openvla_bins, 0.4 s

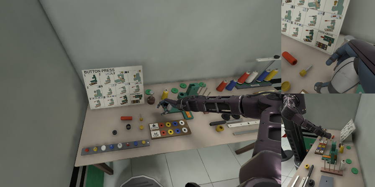R 118 99 667, -59 68 44, -35 -70 62, 25, tips 13 14 104, 13 65 105, 6 37 62, -8 34 55, -18 33 50. Base. Camera 700, 0 -67 -75

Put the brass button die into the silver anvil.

96 143 139 122 84 92 77 128 128 128 128 128 128 128 128 128 128 128 128 128 128 128 128 128 128
